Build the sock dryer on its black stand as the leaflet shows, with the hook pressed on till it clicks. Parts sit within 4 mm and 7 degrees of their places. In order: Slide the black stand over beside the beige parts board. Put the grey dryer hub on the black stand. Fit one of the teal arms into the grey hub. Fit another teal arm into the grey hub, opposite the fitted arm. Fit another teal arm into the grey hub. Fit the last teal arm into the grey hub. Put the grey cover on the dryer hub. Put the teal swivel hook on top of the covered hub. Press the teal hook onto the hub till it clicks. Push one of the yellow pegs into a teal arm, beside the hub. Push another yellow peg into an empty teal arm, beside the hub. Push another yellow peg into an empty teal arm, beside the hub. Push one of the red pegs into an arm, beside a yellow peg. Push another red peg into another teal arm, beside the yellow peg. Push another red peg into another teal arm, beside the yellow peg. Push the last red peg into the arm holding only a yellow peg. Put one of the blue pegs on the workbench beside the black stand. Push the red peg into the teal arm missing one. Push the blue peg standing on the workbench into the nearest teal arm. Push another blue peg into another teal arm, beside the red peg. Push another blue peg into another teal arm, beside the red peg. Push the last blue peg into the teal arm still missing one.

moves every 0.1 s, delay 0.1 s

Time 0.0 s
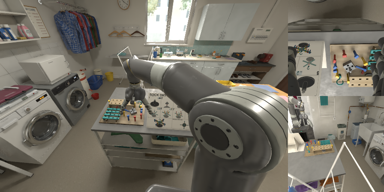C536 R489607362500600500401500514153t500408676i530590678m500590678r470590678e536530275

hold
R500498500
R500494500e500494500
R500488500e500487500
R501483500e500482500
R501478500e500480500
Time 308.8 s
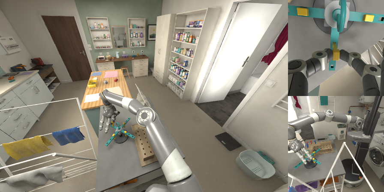C536 R428675395499600492456493410007t500484674i530603674m500514678r470602674e506600339

R501510500
R501520499e502511505
R501526500e502515506
R501525500500500500500e503513504
R501516499
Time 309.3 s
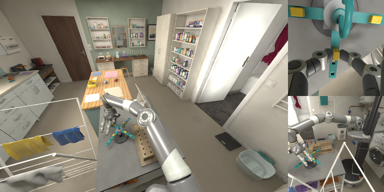C536 R428686394499600492456492410007t500484674i530603674m500514678r470602674e507605341

Rt500521490i500504497m500465480
Rt500507497i500502499m500487495
R500500500t500499500i500501500m500501500
Rt500498500m500502500
Rt500497500m500503500
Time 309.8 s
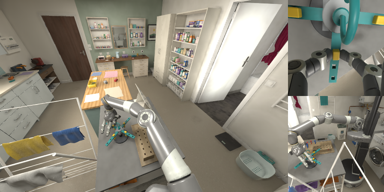C536 R428687394499600492456493410012t500482675i530603674m500516678r470602674e507606341

Ri500499500
Rt500497500i500504498m500503500r500504498
Rt500498500
Rt500499501i500513492r500512492
Ri500511492
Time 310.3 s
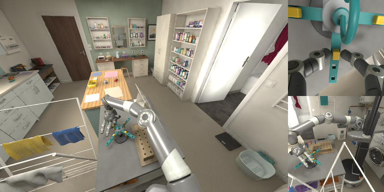C536 R428687394499600492456493410018t500478675i530608670m500520678r470607671e507606341

Rt500499501i500510492r500509493
Ri500511491r500510492
Rr500510492
R501498500i500506495r500508493
R501488500
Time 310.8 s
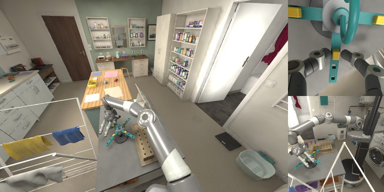C536 R428686394499600492456492410019t500478676i530623658m500520678r470623658e507606341

R501476500500501500500
R504462501500504500500i500501499
R509453502500507500500
R520454504500508500500
R532463506500508500500e530475502
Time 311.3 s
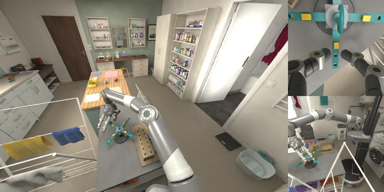C536 R435664396498600493447493415019t500478676i530624657m500520678r470624657e512593339

R545477510500508500500e542481506
R553491512499508500500e549486506
R556503513499508501500
R557510513499508500500
R556512512500509500500
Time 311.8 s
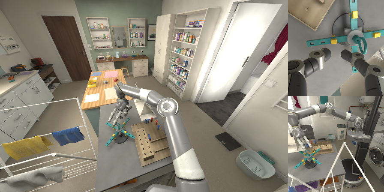C536 R461663402496600493436492424019t500478676i530624657m500520678r470624657e538585342

R556512512500509500500e545499500
R557512512500508500500e543502499
R557513513500508500500
R556513512500509500500
R556512512500509500500
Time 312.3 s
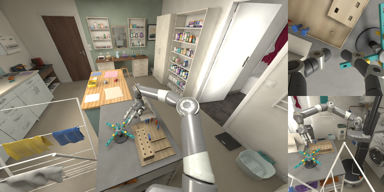C536 R493670409495600495423493436019t500478676i530624657m500520678r470624657e562585340

R556512513500508500500e533505494
R556513513500508500500e532508494
R556513512500509500500e529507493
R554513512500509500500e526507493
R546518510500507500500
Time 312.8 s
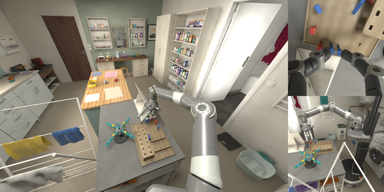C536 R524677416493600496414492450019t500478676i530624657m500520678r470624657e579588336

R535524507500505500500
R520526504
R508524502
R502519501
R500513500
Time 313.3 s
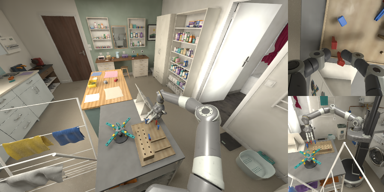C536 R534690418493600496412492454019t500478676i530624657m500520678r470624657e584595336

R500507499
hold
hold
hold
R501508500e502508502
R501517500500499499500
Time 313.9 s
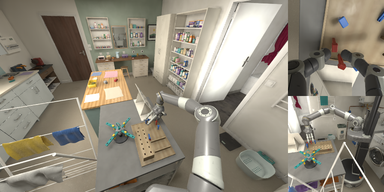C536 R534692418493600497412492453019t500478676i530624657m500520678r470624657e584597337

R501518500
R500513500
R500506500
hold
hold
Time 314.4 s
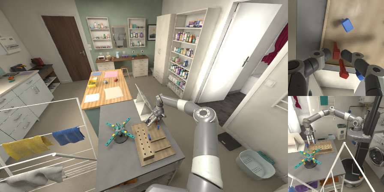C536 R534699418494600496412493453019t500478676i530624657m500520678r470624657e584600338

Rt500504500m500496500
Rt500505500m500495500
Rt500505500m500495500
Rt500505500m500495500
Rt500505498i500499501m500491497r500499501
Rt500516493i500494505m500473487r500496504
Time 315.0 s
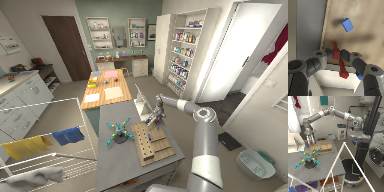C536 R534698418494600496412493453011t500482676i530624657m500516679r470624657e584599338

Rt500527486i500493506m500459475r500493506
Rt500529484i500492506m500456471r500492506
Rt500530484i500492506m500455471r500492506
R500498500i500492506r500492506
R500495500i500492505r500492505
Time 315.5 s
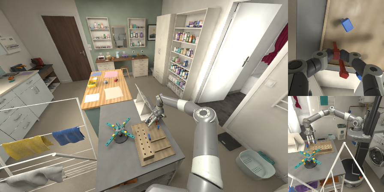C536 R534698418494600496412493453007t500484675i530614665m500514678r470615665e584599338

R499485500500502500500i500492505r500492505
R496475499500505500500i500492505r500492505
R487469498500510500500i500492505r500492505
R475470497500514500500i500492504r500492505e490485499
R459476496499516500500i500494503r500493504e482490504
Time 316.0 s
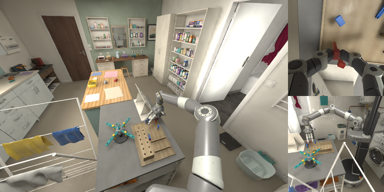C536 R530687418494600497407493463007t500484675i530602673m500514678r470602673e581592337

R448481495499517500500e474491507
R444485494499518500500i500496502r500498501e470493508
R444485494499519500500e469495508
R444485494500519500500e468495507
R443485494500518500500e466496506
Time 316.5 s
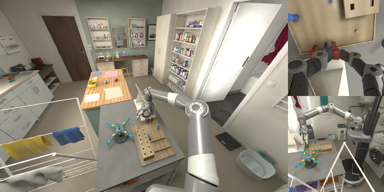C536 R501677415493600498400493498007t500484675i530595676m500514678r470597676e565588341

R443485494499518501500e463498506
R444485494499519501500e462498504
R446486494500518500500e461499503
R448487494500517500500e462501501
R456490495500514501500e467502500
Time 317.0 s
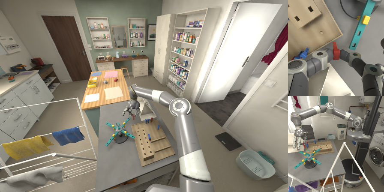C536 R470669411493600500406493533007t500484675i530595677m500514678r470597676e542588343

R468494496500510501500e475503500
R481502498501506501500
R491510499
R497512500500500500500
R499510500
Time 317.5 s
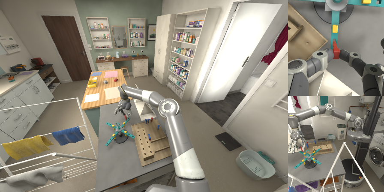C536 R457670410493600501411493546007t500484675i530595677m500514678r470597676e534590343

R500506500
hold
hold
hold
R501501501
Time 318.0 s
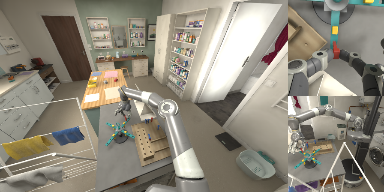C536 R457672410492600501411493546007t500484675i530595677m500514678r470597676e535590343

R502503502
R502504502
R500504501
R500506500
R500508499
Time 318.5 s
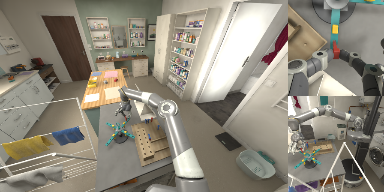C536 R457674411492600501411493546007t500484675i530595677m500514678r470597676e535592344

hold
R500501500
hold
hold
R500510500
R501520499
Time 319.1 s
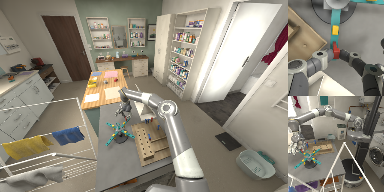C536 R457677411492600501411493546007t500484675i530595677m500514678r470597676e535593345

R501526500
R501525500e503515505
R500516499
Rt500522489m500464480r500499500
Rt500508497m500487495r500499500
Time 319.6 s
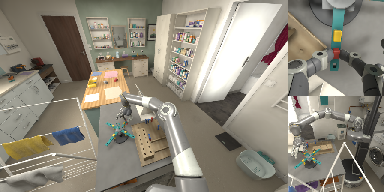C536 R457687410493600501411493546007t500484675i530595677m500514678r470597676e535598346

Rt500499500m500501500r500501500
Rt500498500m500502500r500501500
Rt500497500m500502500
Rt500497500m500502500
hold
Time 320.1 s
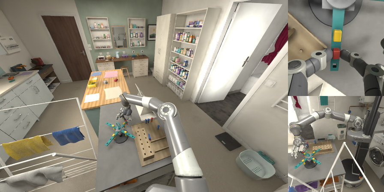C536 R457687410492600501411493546013t500481675i530595677m500517678r470597676e536598346

Ri500504498m500502500r500503498
Rt500499500i500516491r500514491
Rt500499500i500517491r500520487
Rt500499500i500516490m500501500
Rt500499500i500514489r500512491
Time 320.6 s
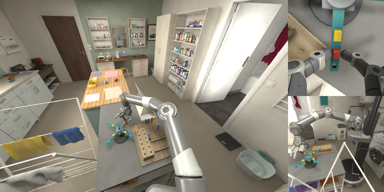C536 R457687410492600501411493546018t500479676i530613666m500520678r470616664e536598346

Rt500499500i500511491r500509493
Ri500509493
Ri500505496r500504497
R500498500t500498500m500502500r500502498
R500489500
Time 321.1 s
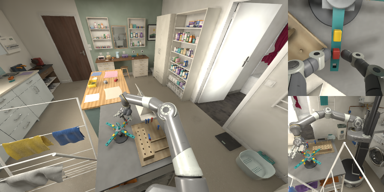C536 R457687410492600501411493546020t500478676i530623658m500520678r470624657e536598346

R501478500i500503497
R502471500501496500500
R505469501503490499500i500504496
R516472504505482498500
R527474506507475497500e525480493
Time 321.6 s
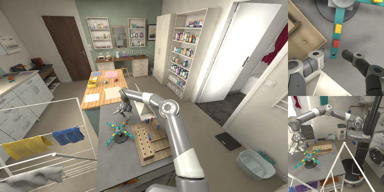C536 R461672411493600505405492530023t500476676i530622659m500522678r470624657e539589343

R536474508509470498500i500503498e536480492
R540473510510467499500e544480489
R542472510510466501500
R542472510510466502500
R542473510510466503500
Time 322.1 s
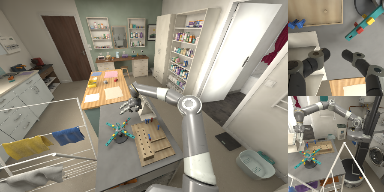C536 R482657417486597518406493467023t500476676i530624657m500522678r470624657e563578336

R541474510509467505500e550501485
R540475510508468506500e547510488
R539476510507470506500e540518493
R537480510505472507500e532521495
R535485511504473507500e523521498
